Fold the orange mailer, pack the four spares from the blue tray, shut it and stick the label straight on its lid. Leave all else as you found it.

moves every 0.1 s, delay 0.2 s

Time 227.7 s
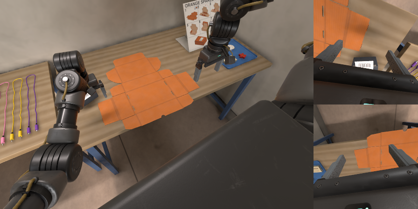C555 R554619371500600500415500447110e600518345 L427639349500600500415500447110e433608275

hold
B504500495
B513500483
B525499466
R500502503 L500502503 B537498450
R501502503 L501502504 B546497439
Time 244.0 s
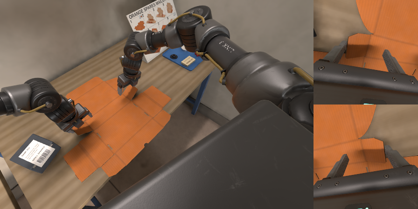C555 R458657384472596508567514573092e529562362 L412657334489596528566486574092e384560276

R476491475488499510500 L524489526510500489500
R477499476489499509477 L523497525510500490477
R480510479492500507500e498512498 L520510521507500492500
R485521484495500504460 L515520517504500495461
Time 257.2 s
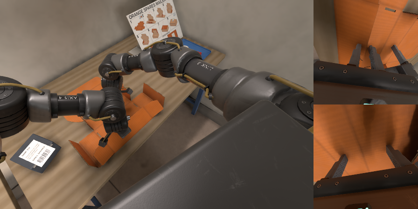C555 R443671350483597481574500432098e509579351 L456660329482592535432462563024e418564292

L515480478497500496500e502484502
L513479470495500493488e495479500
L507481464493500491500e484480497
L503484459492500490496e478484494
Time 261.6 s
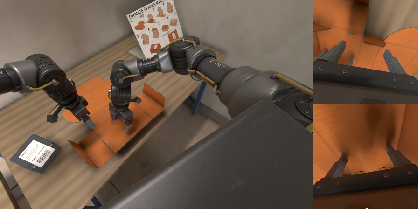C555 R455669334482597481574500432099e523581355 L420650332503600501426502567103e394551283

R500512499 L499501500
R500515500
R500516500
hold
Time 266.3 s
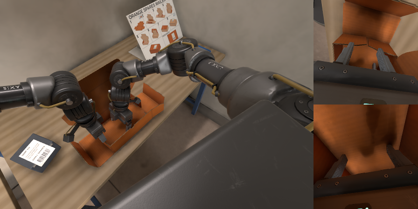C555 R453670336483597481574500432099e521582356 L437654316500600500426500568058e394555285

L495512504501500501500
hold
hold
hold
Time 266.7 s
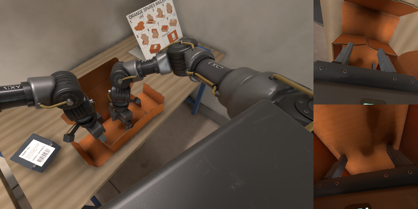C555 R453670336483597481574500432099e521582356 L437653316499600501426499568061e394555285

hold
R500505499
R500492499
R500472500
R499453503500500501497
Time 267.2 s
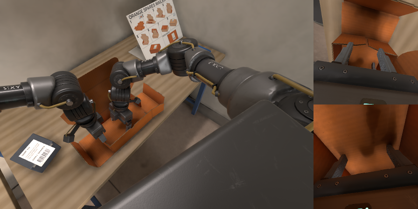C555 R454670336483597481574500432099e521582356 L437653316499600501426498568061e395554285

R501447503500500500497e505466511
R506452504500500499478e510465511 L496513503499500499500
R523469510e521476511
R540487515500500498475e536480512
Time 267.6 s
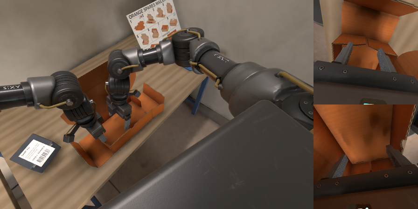C555 R455654335482597482574501432096e524573359 L437653316499600501426498568062e395554285

R551499517501500498500e545484511
R553502518501500498473e548489508
R552503517501500498500e549494505
R552503518501500498473
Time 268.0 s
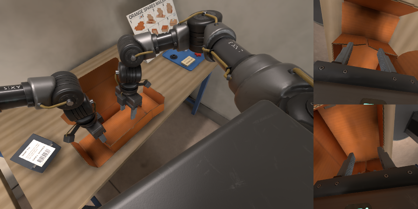C555 R469645339484597484574501432057e537564364 L437653316499600501426499568061e395554285

R551503517501500498500
R550504517501499497478
R545511516501499497500
R538520515501500498500
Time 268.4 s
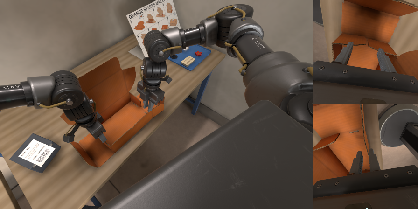C555 R491645345485598486573501432016e558561365 L437653316499600501427499568061e395554285

R523533510
R507542506
R498547504
R495544506e489522497
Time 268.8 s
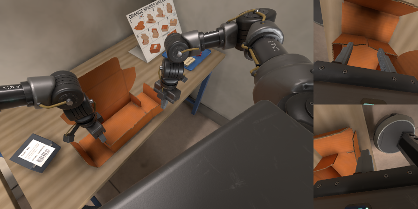C555 R507652350488598487574500432000e572564362 L437653316499600501427499568062e395554285

R489529517e485511500
R480511529
R471499530499500499500
R464496522497500499500
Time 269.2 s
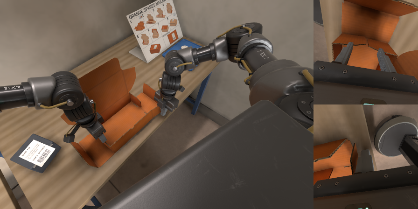C555 R506669352488598487574500433000e568573361 L437654316499600501427499568061e395555285

R459496509493500499500
R458497498491501500500
R462499485491501501500
R468503474492501502500
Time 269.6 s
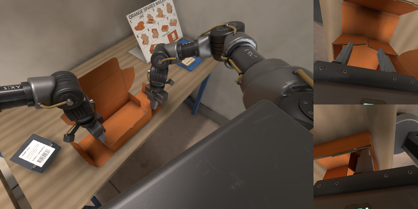C555 R493667360489598482574496433000e553573363 L437654316499600501426499568061e395554284

R479505466494500502500
R489506463
R499505468
R503504478
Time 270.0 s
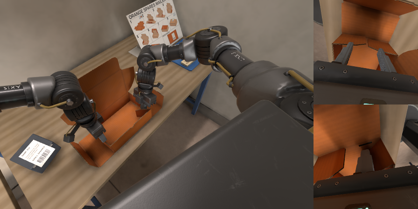C555 R481667351487595472573490433000e544576361 L437654316499600501426499568061e395554284

R503503489
R500501497499500500500
R494495502e496493502
R487486506
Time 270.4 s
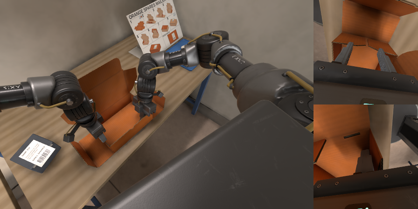C555 R481668341486595472573490433000e546579361 L437654316499600501427499568061e395554284

R481473510
R479463514500499500510
R485454518501496501506
R495453520504490501512e498461506
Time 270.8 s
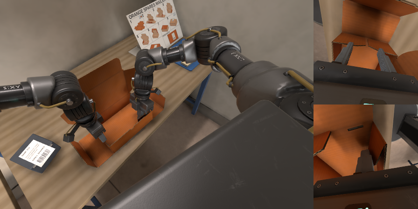C555 R477662342486595471573490433000e543575362 L437653316499600501427499568061e395554284

R506465523508481503500e503462506
R511481525511472505513
R515494526513468506500
R515498527514466506509
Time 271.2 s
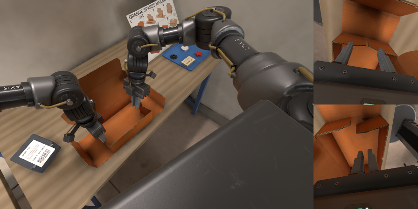C555 R475644349487596475582496444012e541561364 L437654316499600501427499568061e395554284

R516500526514467506500
R514499525513467506509
R514499525513467506500
R514498525514466506509
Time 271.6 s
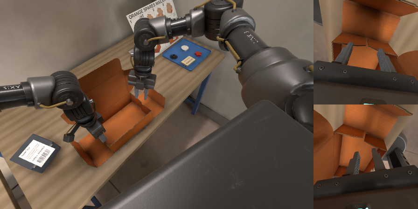C555 R481642359487599488599511487030e547555365 L437653316499600501427499568061e395554284

R514499525514467506500e526491500
R513499524514467506509
R513502524514467506500
R512508522513469506500
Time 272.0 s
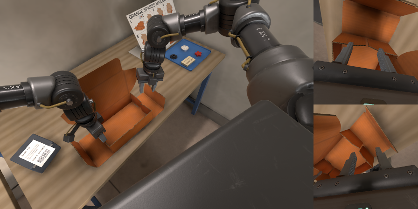C555 R488641369481598500592517536048e557551365 L437654316499600501427499568061e395554284

R507524515508480504500
R500538506503491502500
R495546499501498500500
R493543497
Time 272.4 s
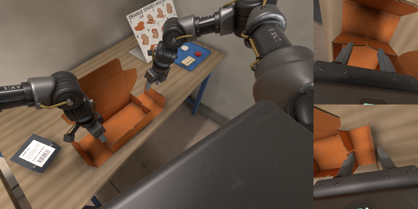C555 R493644377472596508568514572057e567553364 L437654316499600501427499568061e395555284

R494535497
R496526498e491512500
R497515500e495505500
hold
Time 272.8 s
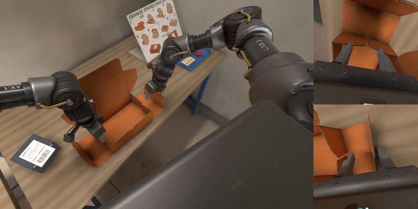C555 R491661375472596508567513573057e564564363 L437654316499600501427499568061e395555284

hold
hold
hold
hold
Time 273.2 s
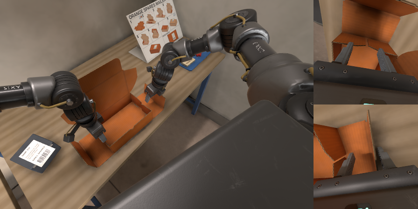C555 R491664375472596508567514573057e562565363 L437654316499600501427499568061e395554284

hold
R498502503
R497503503
hold
R498502502
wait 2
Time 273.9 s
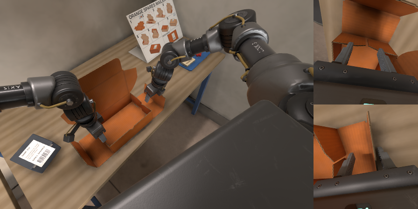C555 R491665375472596508567514573057e562565364 L437654316499600501427499568061e395554284

R500508497499501500500
R500515494500503500500
R499517494500503499500
R497513498501501498500
R497510499502500498500
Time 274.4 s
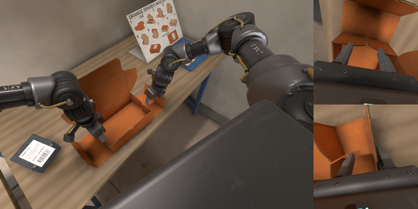C555 R491668373472596509569514571057e562567363 L437654316499600501427499568061e395554284

R496507499
R495506497501500499500
R494505496
R494505496
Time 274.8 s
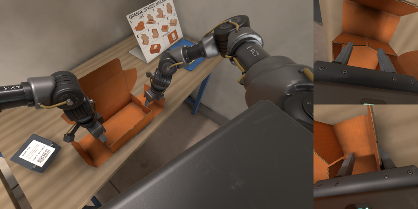C555 R490670373474596511569510571057e559569363 L437654316499600501427499568061e395555285

R494504496499500501500
R494500496497500502500
R494494496496499504500
R493484495494499506500
